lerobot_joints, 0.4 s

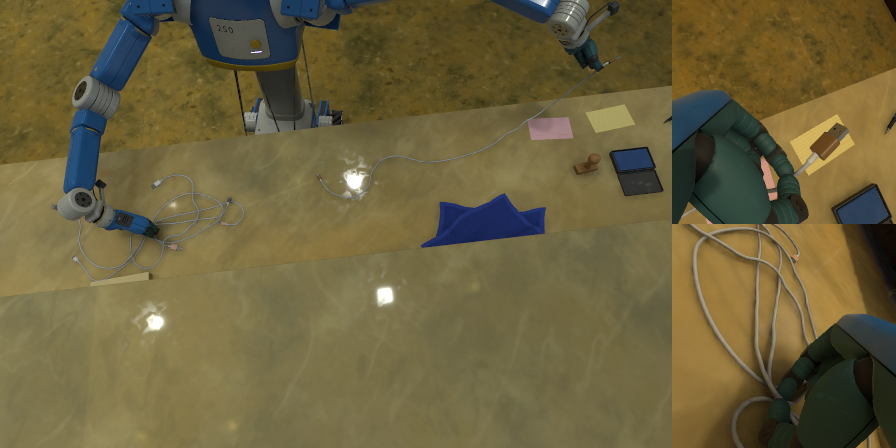R joints 53 42 -35 54 94 -80 -74, 659 -240 -4, 0 0 -100, 14 99 0, 0, tips 18 35 106, 20 49 107, 6 45 63. L joints 55 114 -95 40 112 -56 150, 208 976 231, 49 68 -54, 75 -1 67, 0, tips 18 -36 106, 20 -49 107, 7 -45 63. Torso joints 527. Base. Camera 1065 407 1226, -36 -7 -93, -9 100 -5
{"right_j1.pos": 52.8, "right_j2.pos": 42.1, "right_j3.pos": -35.0, "right_j4.pos": 53.8, "right_j5.pos": 94.3, "right_j6.pos": -80.0, "right_j7.pos": -73.6, "right_grip.pos": 0, "right_thumb_x.pos": 18.1, "right_thumb_y.pos": 35.2, "right_thumb_z.pos": 105.8, "right_index_x.pos": 19.6, "right_index_y.pos": 48.9, "right_index_z.pos": 106.8, "right_middle_x.pos": 6.5, "right_middle_y.pos": 44.8, "right_middle_z.pos": 62.6, "left_j1.pos": 55.4, "left_j2.pos": 113.8, "left_j3.pos": -95.1, "left_j4.pos": 40.1, "left_j5.pos": 112.2, "left_j6.pos": -56.3, "left_j7.pos": 149.8, "left_grip.pos": 0, "left_thumb_x.pos": 17.6, "left_thumb_y.pos": -36.0, "left_thumb_z.pos": 106.4, "left_index_x.pos": 19.6, "left_index_y.pos": -48.8, "left_index_z.pos": 107.3, "left_middle_x.pos": 6.6, "left_middle_y.pos": -45.0, "left_middle_z.pos": 62.9, "t1.pos": 527.0, "forward.pos": 0.0, "left.pos": 0.0, "turn_left.pos": 0.0}

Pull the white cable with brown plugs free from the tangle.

{"right_j1.pos": 52.6, "right_j2.pos": 43.4, "right_j3.pos": -34.1, "right_j4.pos": 51.8, "right_j5.pos": 94.8, "right_j6.pos": -81.5, "right_j7.pos": -76.4, "right_grip.pos": 0, "right_thumb_x.pos": 19.1, "right_thumb_y.pos": 42.7, "right_thumb_z.pos": 102.1, "right_index_x.pos": 21.6, "right_index_y.pos": 40.3, "right_index_z.pos": 101.5, "right_middle_x.pos": 6.5, "right_middle_y.pos": 44.8, "right_middle_z.pos": 63.0, "left_j1.pos": 55.4, "left_j2.pos": 113.8, "left_j3.pos": -95.1, "left_j4.pos": 40.1, "left_j5.pos": 112.2, "left_j6.pos": -56.3, "left_j7.pos": 149.8, "left_grip.pos": 1, "left_thumb_x.pos": 18.5, "left_thumb_y.pos": -45.0, "left_thumb_z.pos": 101.5, "left_index_x.pos": 21.5, "left_index_y.pos": -40.4, "left_index_z.pos": 101.6, "left_middle_x.pos": 6.5, "left_middle_y.pos": -45.1, "left_middle_z.pos": 62.9, "t1.pos": 527.0, "forward.pos": 0.0, "left.pos": 0.0, "turn_left.pos": 0.0}
